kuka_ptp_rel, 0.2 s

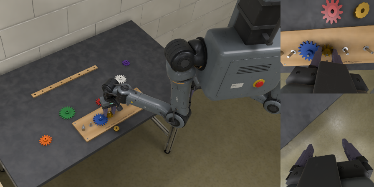R joints -11 14 -47 116 6 -99 43, 242 -38 939, 0 0 -100, 0 -100 0, 94. L joints -11 -12 47 105 -3 -89 -34, 239 463 875, 0 0 -100, 21 -98 0, 34. Torso joints 612. Base. Camera -843 716 2342, 61 -23 -76, -23 -97 11

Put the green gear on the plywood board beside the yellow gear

L: PTP_REL {A1 0.28, A2 0.06, A3 0.29, A4 1.87, A5 0.56, A6 -2.09, A7 0.68}
